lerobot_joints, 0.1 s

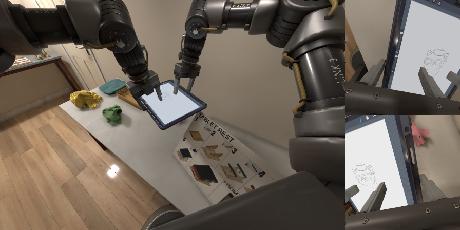R joints 124 24 -119 84 -71 42 -47, 572 -200 324, -7 20 -98, 30 -93 -21, 74. L joints 119 1 -100 86 -70 27 19, 521 -43 323, 6 -19 -98, 31 -93 20, 74. Torso joints 715. Base. Camera 130 -22 633, 68 -19 -71, -28 -96 0
{"right_j1.pos": 124.4, "right_j2.pos": 23.7, "right_j3.pos": -119.0, "right_j4.pos": 83.8, "right_j5.pos": -70.7, "right_j6.pos": 41.9, "right_j7.pos": -47.5, "right_grip.pos": 67, "left_j1.pos": 119.4, "left_j2.pos": 0.9, "left_j3.pos": -99.9, "left_j4.pos": 85.8, "left_j5.pos": -70.1, "left_j6.pos": 26.9, "left_j7.pos": 19.1, "left_grip.pos": 67, "t1.pos": 715.4, "forward.pos": 0.0, "left.pos": 0.0, "turn_left.pos": 0.0}

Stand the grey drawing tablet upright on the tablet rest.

{"right_j1.pos": 124.2, "right_j2.pos": 24.4, "right_j3.pos": -117.7, "right_j4.pos": 84.8, "right_j5.pos": -69.9, "right_j6.pos": 42.4, "right_j7.pos": -46.6, "right_grip.pos": 64, "left_j1.pos": 119.2, "left_j2.pos": 1.1, "left_j3.pos": -98.9, "left_j4.pos": 86.1, "left_j5.pos": -68.8, "left_j6.pos": 25.8, "left_j7.pos": 20.0, "left_grip.pos": 64, "t1.pos": 715.7, "forward.pos": -8.5, "left.pos": 0.4, "turn_left.pos": -5.3}
